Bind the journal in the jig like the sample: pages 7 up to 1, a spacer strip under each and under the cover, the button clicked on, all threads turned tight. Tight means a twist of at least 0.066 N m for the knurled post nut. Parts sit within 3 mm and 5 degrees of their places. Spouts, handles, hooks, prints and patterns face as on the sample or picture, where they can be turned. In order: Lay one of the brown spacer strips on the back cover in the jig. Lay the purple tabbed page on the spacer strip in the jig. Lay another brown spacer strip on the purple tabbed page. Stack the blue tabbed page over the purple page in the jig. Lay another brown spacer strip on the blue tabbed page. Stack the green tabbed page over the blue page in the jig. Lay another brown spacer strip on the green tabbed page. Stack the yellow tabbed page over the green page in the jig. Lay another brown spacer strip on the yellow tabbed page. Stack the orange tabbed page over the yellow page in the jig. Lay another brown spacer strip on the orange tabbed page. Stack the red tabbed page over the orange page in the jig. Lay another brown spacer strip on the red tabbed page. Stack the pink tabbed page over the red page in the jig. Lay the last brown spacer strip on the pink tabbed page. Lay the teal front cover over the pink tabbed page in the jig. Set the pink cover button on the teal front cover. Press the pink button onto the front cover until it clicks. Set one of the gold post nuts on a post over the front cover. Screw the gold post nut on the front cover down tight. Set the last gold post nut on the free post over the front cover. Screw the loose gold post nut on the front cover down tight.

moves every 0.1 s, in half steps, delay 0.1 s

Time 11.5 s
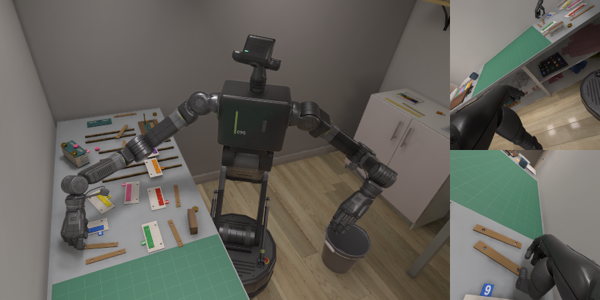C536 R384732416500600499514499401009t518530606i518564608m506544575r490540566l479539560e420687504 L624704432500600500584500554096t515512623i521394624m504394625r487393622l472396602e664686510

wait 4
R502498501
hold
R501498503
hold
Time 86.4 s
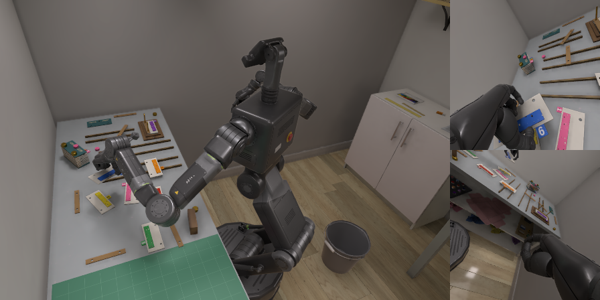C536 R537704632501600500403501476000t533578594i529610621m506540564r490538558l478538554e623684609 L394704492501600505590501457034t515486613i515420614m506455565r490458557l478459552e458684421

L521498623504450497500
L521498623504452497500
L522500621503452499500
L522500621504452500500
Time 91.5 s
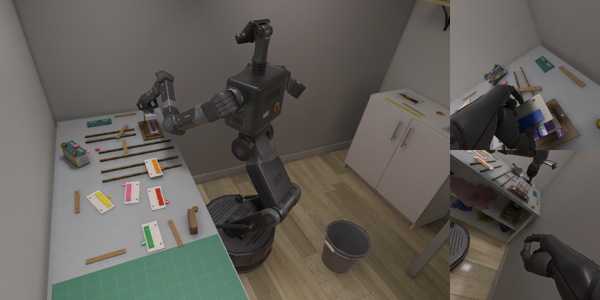C536 R536704697500600500402500479000t533578594i529610621m506540564r490538558l478538554e621684670 L402710624495599512591499542034t515486613i515420614m506455565r490458557l478459552e451692559

L501532498
L501522498
L501516498
L499508497
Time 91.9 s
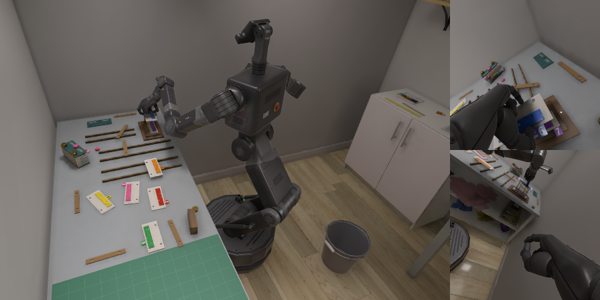C536 R536704697500600500402500479000t533578594i529610621m506540564r490538558l478538554e621684670 L402715624495599512591499542034t515486613i515420614m506455565r490458557l478459552e452694558

L498504499
hold
hold
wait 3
L501498498504500502500
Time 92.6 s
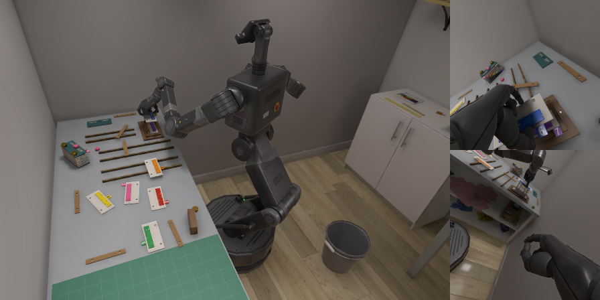C536 R536704697500600500402500479000t533578594i529610621m506540564r490538558l478538554e621684670 L402716624495599512591499542034t515486613i515420614m506455565r490458557l478459552e452694558

hold
L500500496505500503500
hold
L499500497
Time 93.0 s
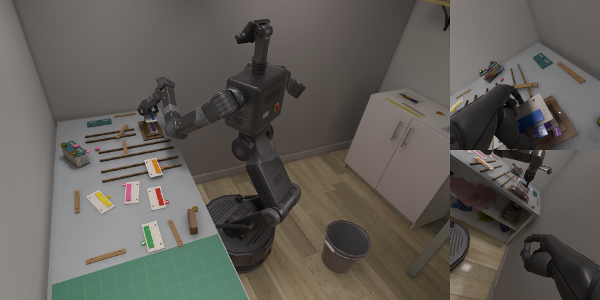C536 R536704697500600500402500479000t533578594i529610621m506540564r490538558l478538554e621684670 L402716624494599515591500542034t515486613i515420614m506455565r490458557l478459552e453695557

L500496500502500501500
L500498500
hold
hold
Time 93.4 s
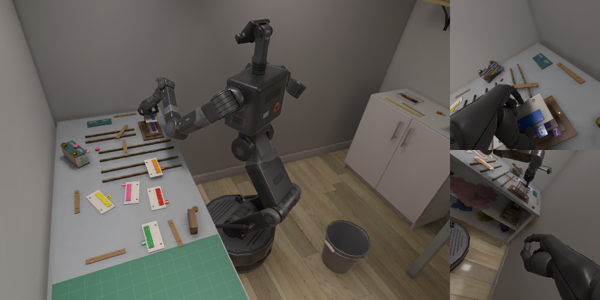C536 R536704697500600500402500479000t533578594i529610621m506540564r490538558l478538554e621684670 L402716624493599515591500542034t515486613i515420614m506455565r490458557l478459552e453696557

L499498497
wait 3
L499498497500502500500
hold
L499500497
L501504498
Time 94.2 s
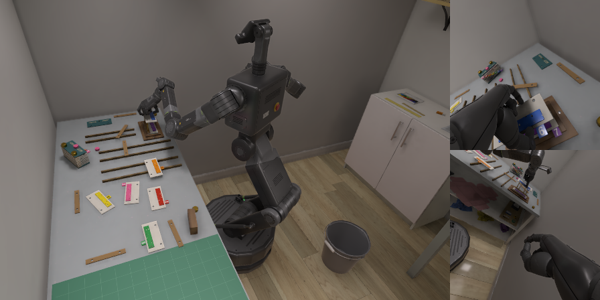C536 R536704697500600500402500479000t533578594i529610621m506540564r490538558l478538554e621684670 L402716624494599515591500541034t515486613i515420614m506455565r490458557l478459552e453696556

L499506497498500499500
L497508496
L496506498
hold
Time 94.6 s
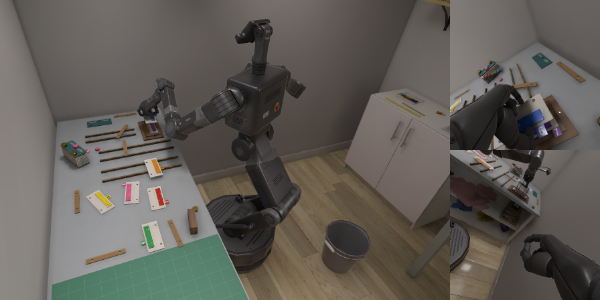C536 R536704697500600500402500479000t533578594i529610621m506540564r490538558l478538554e621684670 L402718624494599514591500541034t515486613i515420614m506455565r490458557l478459552e453696556

L500502500
L503502499
L504502500
L503502499
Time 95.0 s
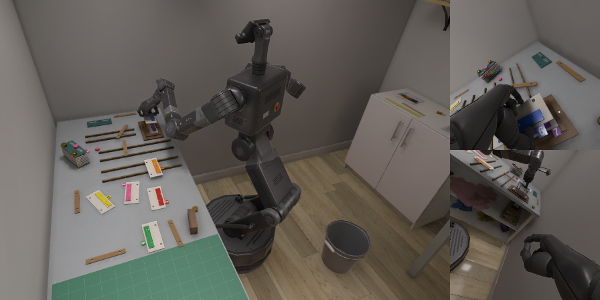C536 R536704697500600500402500479000t533578594i529610621m506540564r490538558l478538554e621684670 L402718624494599514591500541033t515486613i515420614m506455565r490458557l478459552e453696556

L499502497
L497504496
L497504496
hold
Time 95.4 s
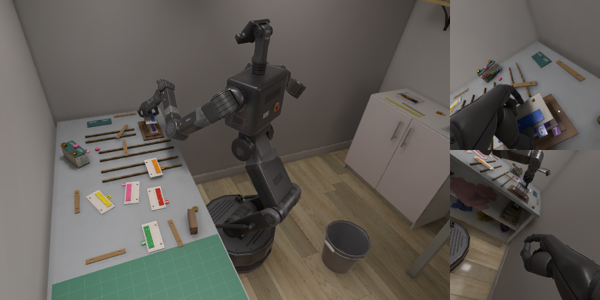C536 R536704697500600500402500479000t533578594i529610621m506540564r490538558l478538554e621684670 L402719624494599514591500541033t515486613i515420614m506455565r490458557l478459552e454696556

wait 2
L499498497502500501500
L499500497504500502500
L501506498506500501500
L501512498
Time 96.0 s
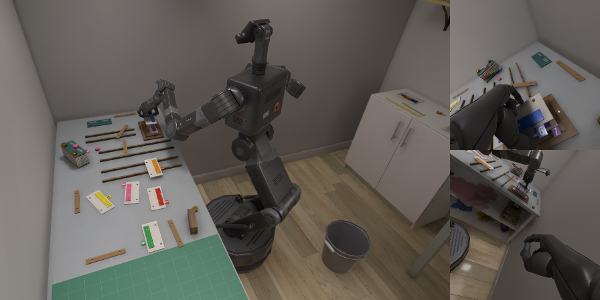C536 R536704697500600500402500479000t533578594i529610621m506540564r490538558l478538554e621684670 L402720624493599516591500541033t515486613i515420614m506455565r490458557l478459552e454697555

L499518497
L499524497
L499530497
L501530498
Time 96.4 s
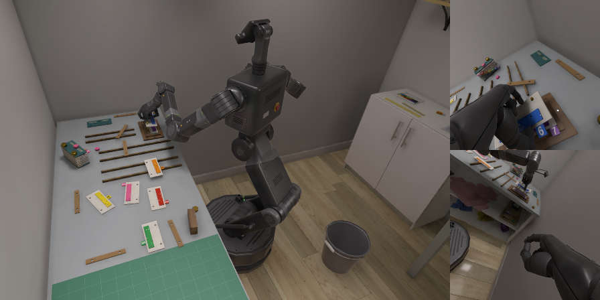C536 R536704697500600500402500479000t533578594i529610621m506540564r490538558l478538554e621684670 L402724624493598517591499541033t515486612i515420614m506455565r490458557l478459552e455699554

L501526498
L501524498e501504494
L499518497
L499510497t500498499i500502500
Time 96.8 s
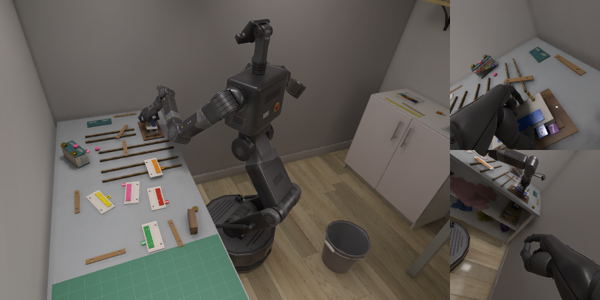C536 R537704697500600500402500479000t533578594i529610621m506540564r490538558l478538554e621684670 L402730624493598517591499541033t515486613i515420614m506455565r490458557l478459552e456700553

L499500497t500499500i500501500
L498494499t500501501i500500501
L498492499t500501503i500499503
Lt500502504i500498504
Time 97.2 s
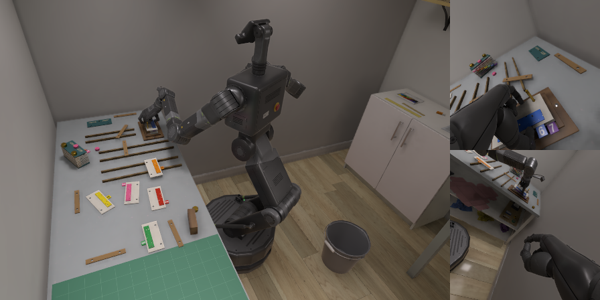C536 R536704697500600500402500479000t533578594i529610621m506540564r490538558l478538554e621684670 L402730624493598517591499541034t515487613i515420615m506455565r490458557l478459552e456700553

Lt500504506i500495507m500501502r500500502l500500502
Lt500507509i500493509m500501505r500500503l500500503
Lt501506507i500494506m500500506r500501504l500502505
Lm500500506r500500504
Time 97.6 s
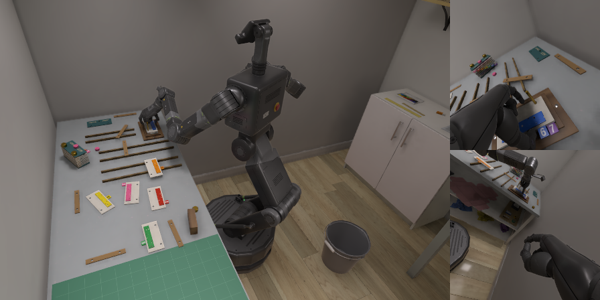C536 R536704697500600500402500479000t533578594i529610621m506540564r490538558l478538554e621684670 L402730624493598517591499541044t515493622i515412624m506456568r490458560l478459555e456700553

Lt502503501i500499500m500500504r500500502l500500502
L501494498m500500503r500500502l500500502
L501486498t499502500r500500502
L499468497m500500501
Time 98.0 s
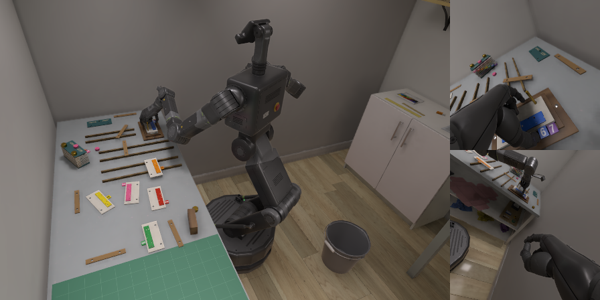C536 R536704697500600500402500479000t533578594i529610621m506540564r490538558l478538554e621684670 L402729624493598517591499541048t517496624i515410625m506456574r490458563l478460558e456700554

L499450497r500501501
L499436497r500501501l501501501
L501430498
L499430493500502500500t500497497i500505492r500501501
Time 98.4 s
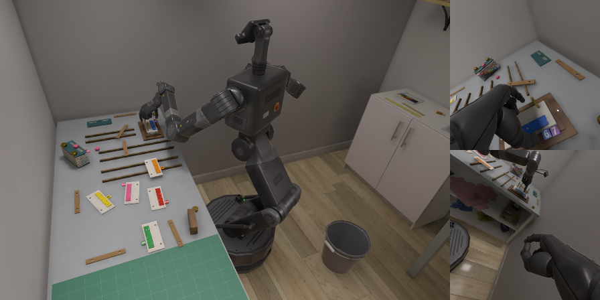C536 R536704697500600500402500479000t533578594i529610621m506540564r490538558l478538554e621684670 L402719624493598517591499541049t515497624i515410625m506456574r490459565l478461560e453697555

L495436482t501492490i501511483
L488452461498500499500t501488483i501510484
L480474435t501490486i502509491e478496454
L474494406496500498500t500490492i501510498
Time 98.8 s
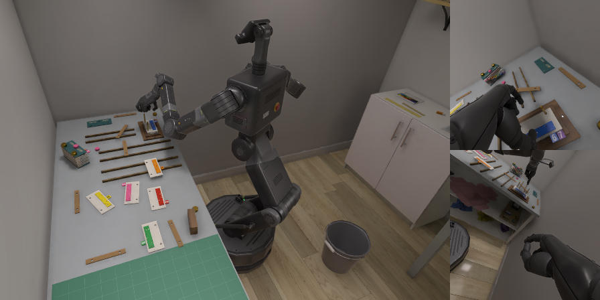C536 R537704697500600500402500479000t533578594i529610621m506540564r490538558l478538554e621684670 L401708619493598517591499540032t517486611i516422609m506456574r490460566l479461560e449694552

L467500383t500490497i501511499
L464498370496502498500t501489499i500505500
L463498365494500499500t501492500i501505500
L462498367494500499500t500504499i500502499m500500499r500500499l500500499e494496391
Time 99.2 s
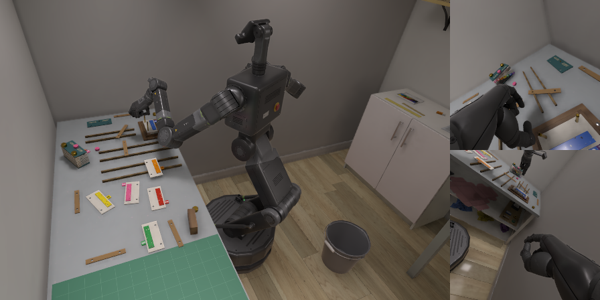C536 R536704696500600500402500479000t533578594i529610621m506540564r490538558l478538554e621684670 L394707596494599515592499540015t517474607i517433608m506456574r490460566l479461560e447697531

L462500367t499507500i500502500m500501500r499500500
L461498364496500498500t500501500i500501500m500500501r500500501
L463500365495502497500m500500501r500500501
L462498367t501496500i500501500
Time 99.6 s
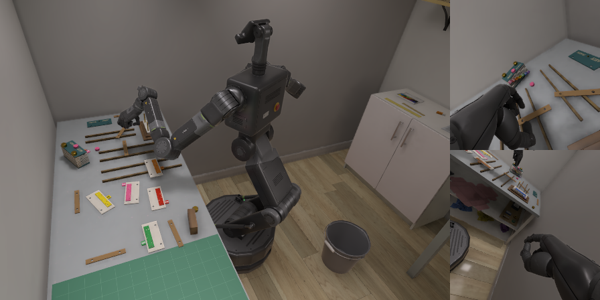C536 R536704696500600500402500479000t533578594i529610621m506540564r490538558l478538554e621684670 L386707569495599511592500540016t517476607i517435608m506457574r490460566l479461559e448695509

L462500367496500500500t500495500l500500501
L462500367494500499500t500498499i500502499m500500499r500500499l500499500e521466404
L463500367t500499500i500501500m499500500r500499500
L463498369496500498500i500501500m499500500
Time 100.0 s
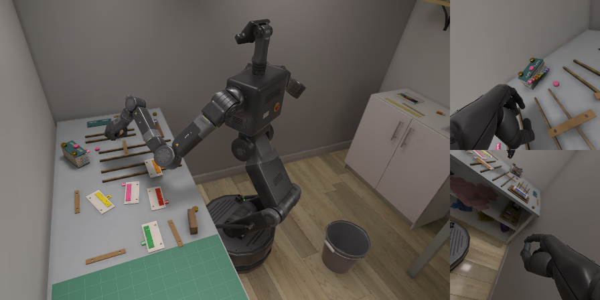C536 R536704696500600500402500479000t533578594i529610621m506540564r490538558l478538554e621684670 L379708541496600508592501539010t517472606i518436607m506457574r490460566l478461559e453689490

L462498367496500498500t500497499i500503499m500500498r500500498l501500499
L462498367494500499500t500498500i500499500m501500500r500501500l501500501
L463500369494500499500i500499500m500500501
L463508369494500499500r500500501
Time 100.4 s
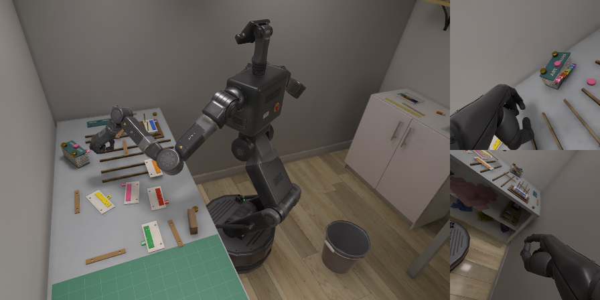C536 R536704696500600500402500479000t533578594i529610621m506540564r490538558l478538554e621684670 L371708514497600505592501539008t517470606i518437607m506457573r490460565l479461559e458682477

L463520369
L463538369496500500500
L463558369494500499500
L466570380494500499500
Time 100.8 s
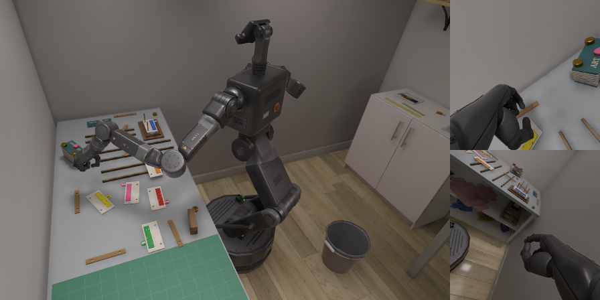C536 R537704696500600500402500479000t533578594i529610621m506540564r490538558l478538554e621684670 L363713487498600503592501538009t517470607i518436607m506457574r490460566l479460560e461680473

L470572395
L476562420496500500500
L484548450
L491534476
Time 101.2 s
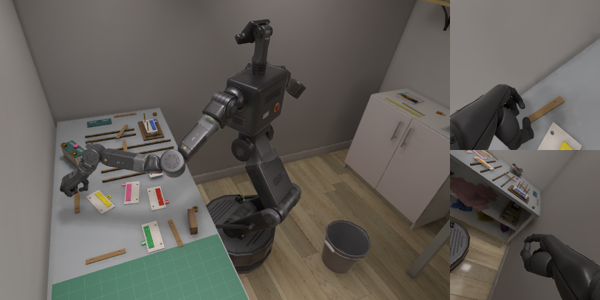C536 R536704696500600500402500479000t533578594i529610621m506540564r490538558l478538554e621684670 L358726467499600500593501538009t517470607i518436607m506457574r490460566l479460560e459680474

L496522494
L499512502
L499506502
L499504502
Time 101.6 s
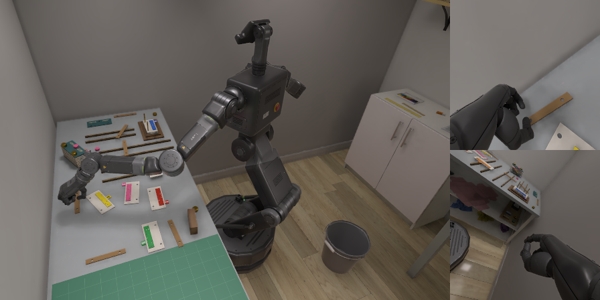C536 R536704696500600500402500479000t533578594i529610621m506540564r490538558l478538554e621684670 L357731465498600500593502538009t517470607i518436607m506457574r490460566l479460560e459681475

hold
hold
hold
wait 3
L501498503
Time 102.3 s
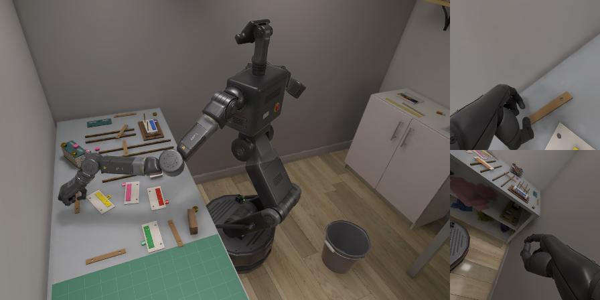C536 R536704696500600500402500479000t533578594i529610621m506540564r490538558l478538554e621684670 L357731465498600500592502538009t517470607i518436607m506457574r490460566l479460560e459681476

L500496504
L499496506
L500498504
hold
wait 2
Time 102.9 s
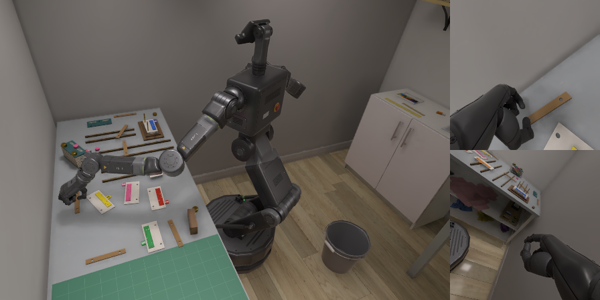C536 R536704696500600500402500479000t533578594i529610621m506540564r490538558l478538554e621684670 L357731465498600500592502538009t517470607i518436607m506457574r490460566l479460560e459681476

L498498510t500503500i499497500
L494498517
L489498532
L483498545
L481502553
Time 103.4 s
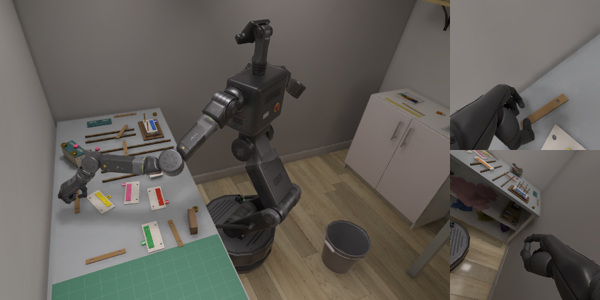C536 R536704696500600500402500479000t533578594i529610621m506540564r490538558l478538554e621684670 L356731469498600500592502538013t517473606i517433608m506457574r490460566l479460560e457682478

L482508551
L486518540
L492526527
L496534513
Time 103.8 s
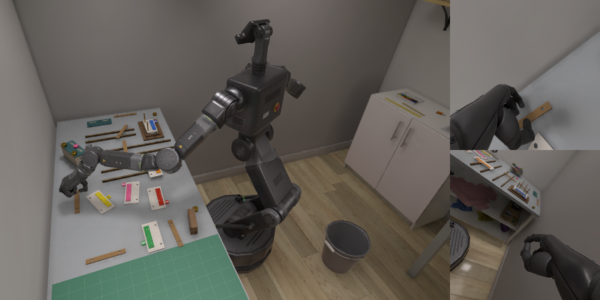C536 R536704696500600500402500479000t533578594i529610621m506540564r490538558l478538554e621684670 L352734478498600500592502538013t517473606i517433608m506457574r490460566l479460560e454684483

L499538506
L499534502
L500526500
L500520500
